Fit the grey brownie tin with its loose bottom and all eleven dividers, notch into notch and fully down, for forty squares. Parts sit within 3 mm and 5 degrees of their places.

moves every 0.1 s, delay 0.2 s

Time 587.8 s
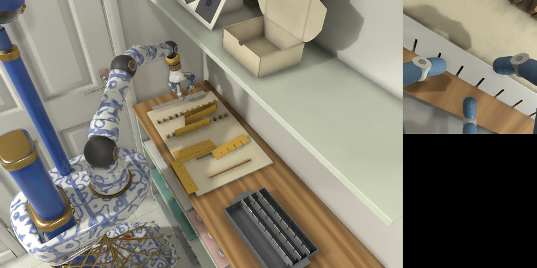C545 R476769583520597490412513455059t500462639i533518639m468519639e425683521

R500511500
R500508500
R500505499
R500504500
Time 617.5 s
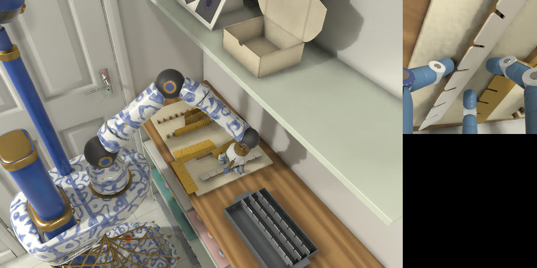C545 R528769472483593533456463582044t500470647i526515647m474515647e474664471

R497497504498500499500t500503500i497499500m502499500
R498496504496500498500t500504499i495497498m505497498
R498496505495500497500t500509497i489493496m511493496
R497497506493501496500t500513495i484491493m516491493
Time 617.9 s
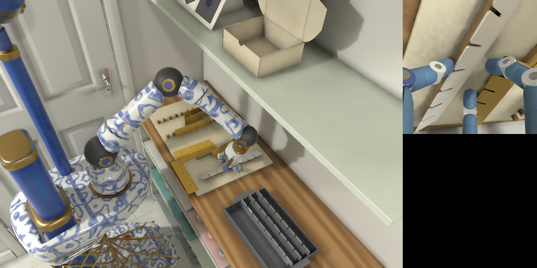C545 R527768474483594531456465583041t500472647i524514647m475514647e473664472

R497498505492500496500t500511496i487492494m514492494
R497497505491500496500t500508498i491495497e485496517
R498497505491500495500t500503500i498499500m502499500e485496518
R497497504491500495500t500506499i495497499m505497499
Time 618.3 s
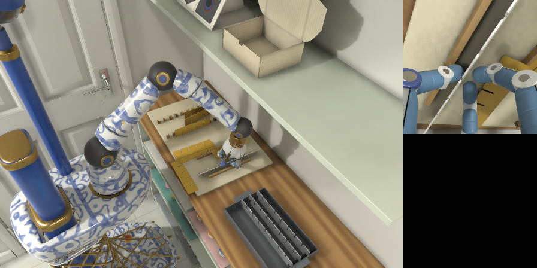C545 R526767476489597522455476586009t500484642i509505640m491505640e468661476

R498497503492500496500t500504499i497498499m503498500
R498497503492500496500t500506498i493496497m507496497
R499497503493500496500t500506497i492496496m507496496
R498497503493500496500t500508497i491495496m508495496
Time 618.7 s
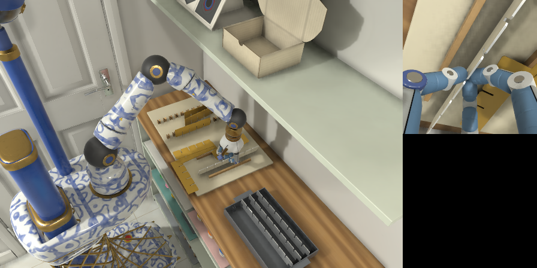C545 R525766477495599510454489588002t500488642i507504640m493504640e462659483

R499498501494500497500m508495496
R499500501496500498500i491495495m509495495
R500500500t500508496
Rt500509496i490495494m510495494
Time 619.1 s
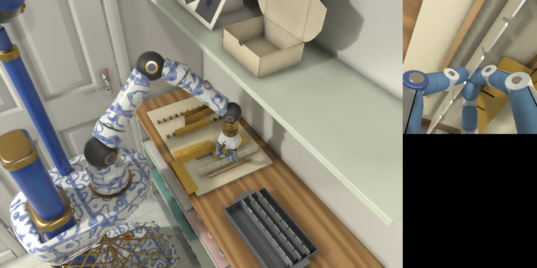C545 R525765477500600501453499588000t500489643i506503641m494503641e457658487

hold
Ri490494494m510494494
Rt500509496
Rm511494494
Ri489494493
Rt500510495i489493493m511493493
